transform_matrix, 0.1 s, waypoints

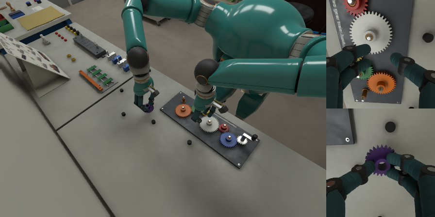R 556 -111 74, 5 1 -100, 99 15 6, 14, tips 0 -16 146, 12 16 147, -12 15 146. L 433 100 86, -7 -1 -100, 100 3 -7, 27, tips 0 23 146, 12 -22 147, -12 -21 147. Base. Camera 747 326 639, -32 -52 -79, -77 62 -10
right matrix: -0.147 0.988 0.055 0.556 0.989 0.147 0.009 -0.111 0.001 0.056 -0.998 0.074; gripper: 0.014; thumb: 0.000 -0.016 0.146; index: 0.012 0.016 0.147; middle: -0.012 0.015 0.146
left matrix: -0.029 0.997 -0.073 0.433 1.000 0.028 -0.008 0.100 -0.006 -0.073 -0.997 0.086; gripper: 0.027; thumb: 0.000 0.023 0.146; index: 0.012 -0.022 0.147; middle: -0.012 -0.021 0.147
base: 0.000 0.000 0.000

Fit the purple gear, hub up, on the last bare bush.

right matrix: -0.116 0.992 0.052 0.463 0.993 0.116 0.008 -0.077 0.002 0.053 -0.999 0.085; gripper: 0.001; thumb: 0.000 -0.007 0.143; index: 0.012 0.008 0.145; middle: -0.012 0.009 0.144
left matrix: -0.098 0.992 -0.074 0.466 0.995 0.098 -0.005 0.119 0.002 -0.074 -0.997 0.080; index: 0.012 -0.023 0.147; middle: -0.012 -0.022 0.147
